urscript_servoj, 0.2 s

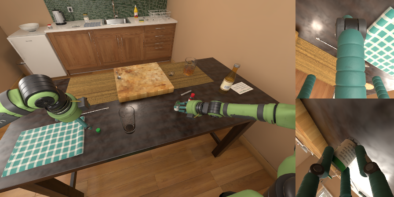R joints 77 73 -112 97 39 -6 -47, 557 -343 52, 72 31 -62, -56 -26 -78, 36. L joints 80 46 -73 118 -110 92 130, 495 149 203, 36 -5 -93, -81 48 -34, 102. Torso joints 834. Camera 129 -23 607, 69 -20 -69, -27 -96 0
servoj([1.3378, 1.2758, -1.9601, 1.6967, 0.6869, -0.0998, -0.8271]) # right
rq_move(165) # right
servoj([1.3949, 0.8021, -1.2730, 2.0645, -1.9250, 1.5991, 2.2657]) # left
rq_move(0) # left
set_torso([0.834])

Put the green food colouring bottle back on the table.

servoj([1.2305, 1.2611, -1.8740, 1.6547, 0.6409, -0.0751, -0.7990]) # right
rq_move(176) # right
